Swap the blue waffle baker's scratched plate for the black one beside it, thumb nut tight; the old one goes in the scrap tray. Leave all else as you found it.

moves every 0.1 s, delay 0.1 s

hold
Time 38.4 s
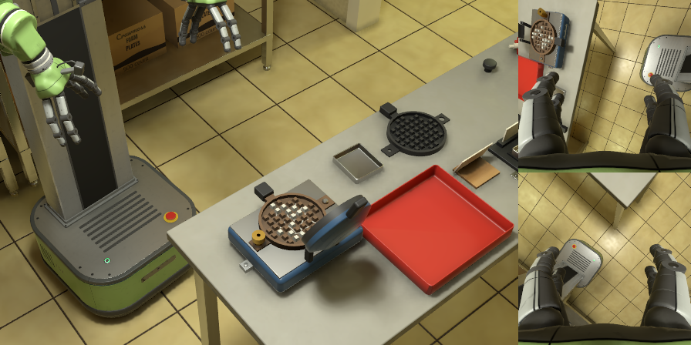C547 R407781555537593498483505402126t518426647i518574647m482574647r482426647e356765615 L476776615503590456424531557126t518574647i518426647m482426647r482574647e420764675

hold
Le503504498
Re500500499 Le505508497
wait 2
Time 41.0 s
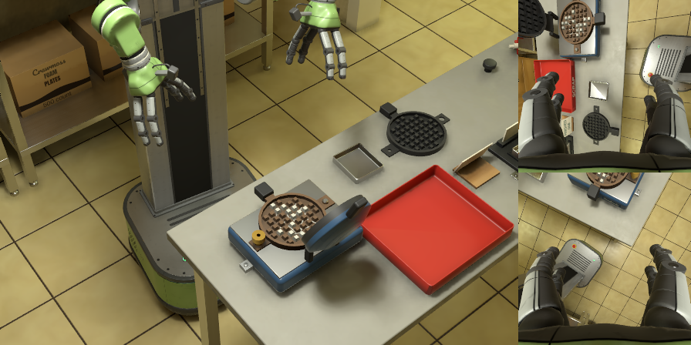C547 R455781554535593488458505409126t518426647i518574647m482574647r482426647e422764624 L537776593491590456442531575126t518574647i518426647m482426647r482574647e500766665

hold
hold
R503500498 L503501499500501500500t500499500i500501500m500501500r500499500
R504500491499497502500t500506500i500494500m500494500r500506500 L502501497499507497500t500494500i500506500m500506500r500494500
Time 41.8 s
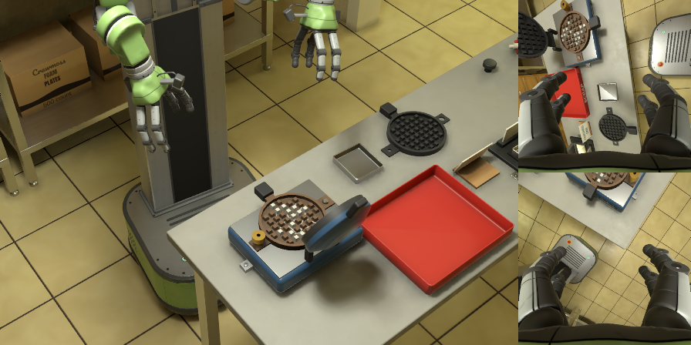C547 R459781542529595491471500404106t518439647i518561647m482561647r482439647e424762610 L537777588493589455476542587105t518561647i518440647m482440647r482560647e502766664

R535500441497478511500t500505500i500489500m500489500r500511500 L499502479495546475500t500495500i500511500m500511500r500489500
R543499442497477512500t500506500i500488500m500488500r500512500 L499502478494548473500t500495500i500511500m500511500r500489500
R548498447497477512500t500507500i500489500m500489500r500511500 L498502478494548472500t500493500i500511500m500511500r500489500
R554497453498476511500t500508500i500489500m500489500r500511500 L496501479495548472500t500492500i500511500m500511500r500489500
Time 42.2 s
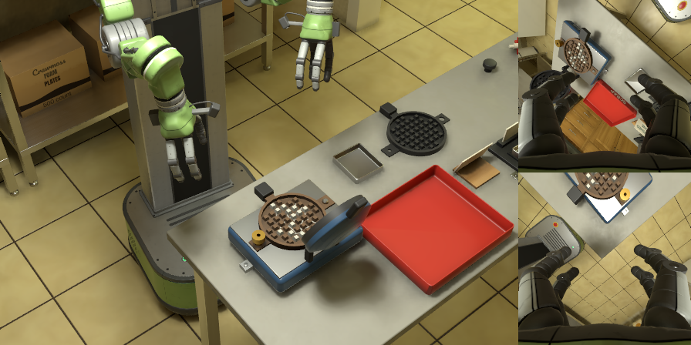C547 R475782518515599496503496400085t518447647i518547647m482547647r482453647e436754583 L537778579495588453550543575085t518554647i518453647m482453647r482547647e506767662

R556496460499477510500t500508500i500488500m500488500r500512500 L494501480495548472500t500491500i500512500m500512500r500488500
R554495469500480508500t500508500i500488500m500488500r500512500 L493501480495547471500t500491500i500512500m500512500r500488500
R547495478500483506500t500509500i500488500m500488500r500512500 L493501480495547471500t500491500i500505500m500505500r500495500
R535496486500488504500t500509500i500495500m500495500r500505500 L492500481496547471500t500492500i500505500m500505500r500495500
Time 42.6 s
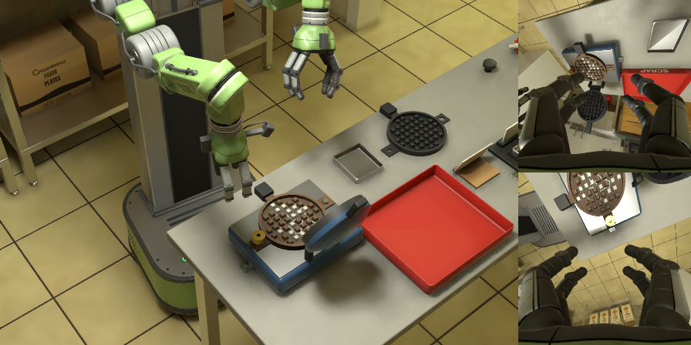C547 R496781505502600500532500405061t518457647i518534647m482534647r482466647e453744564 L534778570497586450597515521061t518543647i518465647m482465647r482535647e508766660

R523497492500492502500t500511500i500495500m500495500r500505500 L491500481496547470500t500490500i500504500m500504500r500496500
R511498497t500512500i500497500m500497500r500503500 L490501481496547469500t500497500i500507499m500507499r500493499
R503499500t500504499i500492498m500492498r500508498 L489501481497547469500t500485497i500525493m500525493r500475493
Rt500514496i500475492m500475492r500525492 L488500481497546469500t500496500i500501500m500501500r500499500
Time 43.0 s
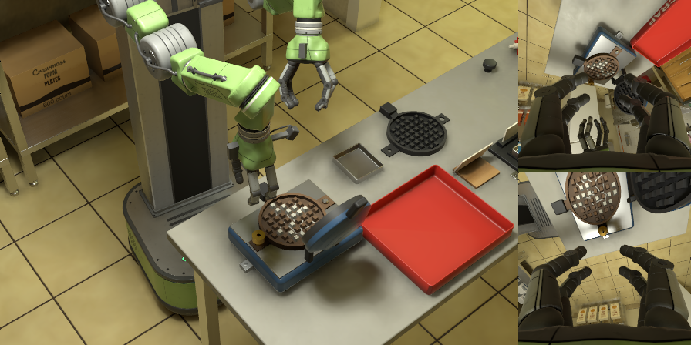C547 R502780502500600501539501408043t518469647i518528647m482528647r482472647e458741561 L531779561500585447586473456043t518533647i518474646m482474646r482526646e510766657

Rt500501500i500498500m500498500r500502500 L487500481498546468500t500489498i500509498m500509498r500491498
Rt500512498i500489497m500489497r500511497 L487501482498546468500t500503501i500488503m500488503r500512503
Rt500497502i500513504m500513504r500487504 L486501482498546468500
L485501483498546468500
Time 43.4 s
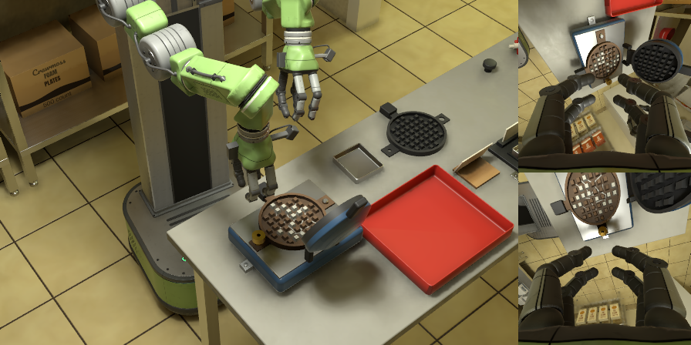C547 R502780502500600500539500408024t518478645i518517644m482517644r482483644e458741561 L526780553502583445523446419040t518529646i518473646m482473646r482527646e512766654

Re499483502 L484500483499545467500
Re499483502 L484500484499545466500
Re499483502 L483500485499545466500i500499500
Re499483502 L482501486500544466500
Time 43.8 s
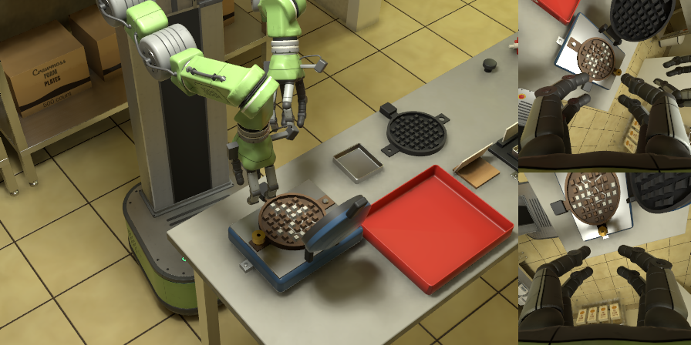C547 R502780502500600500539500408039t518472647i518528647m482528647r482472647e458741561 L519780546505581442446453430045t518531647i518470647m482470647r482530647e512765651

L482500486500543467500
L483500488501539470500
L485500490501534473500
L489500493500525480500
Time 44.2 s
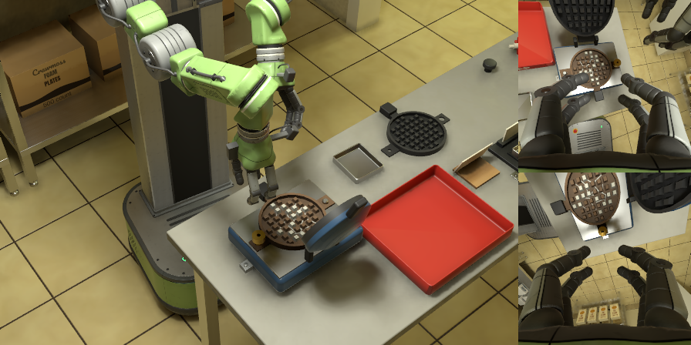C547 R502780502500600500539500408039t518472647i518528647m482528647r482472647e458741561 L513780540507580440405488473045t518531647i518469647m482470647r482530647e512764648

Re499483502 L492500496500517487500
Re499483502 L496500499500508494500
Re499483502 L498499501500503498500
hold
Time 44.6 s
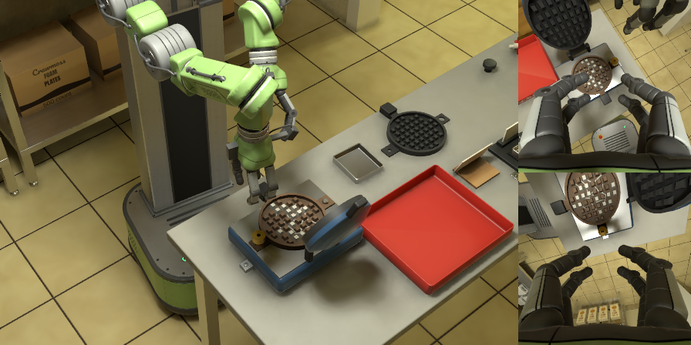C547 R502780502500600500539500408039t518472647i518528647m482528647r482472647e458741561 L511780539507579439401500488045t518531647i518469647m482470647r482530647e511763647

L500499501
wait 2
R499499501 L499499502
R498498502
hold
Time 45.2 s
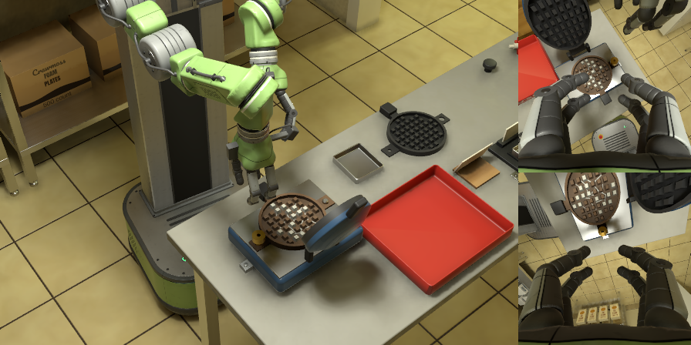C547 R502780502500600500539500408039t518472647i518528647m482528647r482472647e458741561 L510780539507579439401500488045t518531647i518469647m482470647r482530647e511763647

hold
hold
R500500501
R500503501e501503499 L500503501e500504499
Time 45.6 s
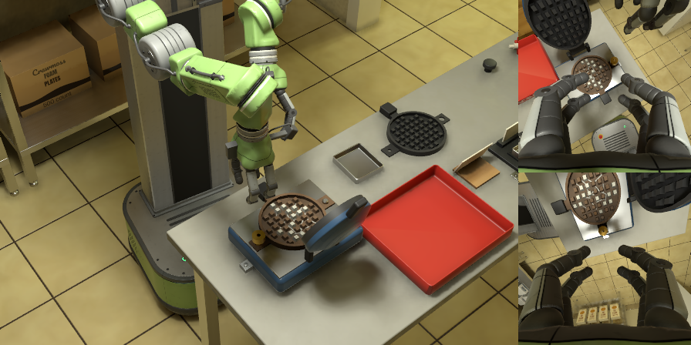C547 R502780502500600500539500408039t518472647i518528647m482528647r482472647e458741561 L510780539507579439401500488045t518531647i518469647m482470647r482530647e511763647

R500509501e501510499 L500509501e500510499
R499517501e501517499 L499517501e500518499
R499523501e501522500 L499523501e500522500
R499528501e500526500 L499528501e500524502
